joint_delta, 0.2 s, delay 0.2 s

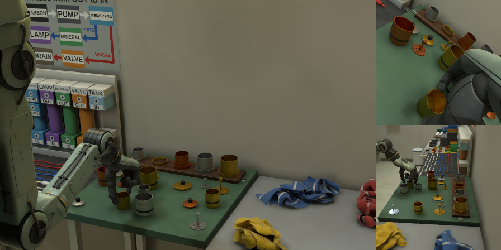R joints -12 -8 121 1 -77 -1, 497 112 49, 0 0 -100, 97 22 0, 35, tips 20 19 149, 20 93 150, 8 53 90, -13 48 80. Torso joints 672. Base. Camera -595 -1107 895, 71 61 -36, 64 -77 -4

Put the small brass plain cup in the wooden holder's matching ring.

R499497488499516501490t499506500i499491500m500500499r500500500 B500500500
